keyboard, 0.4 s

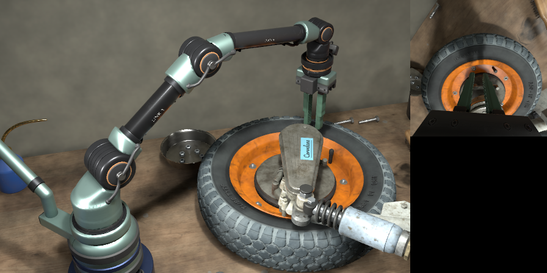R 209 803 1156, 0 100 0, 77 0 -63, 19. Camera 971, -3 58 81, 100 6 0

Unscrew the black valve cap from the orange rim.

> d30 f18 s28 e7
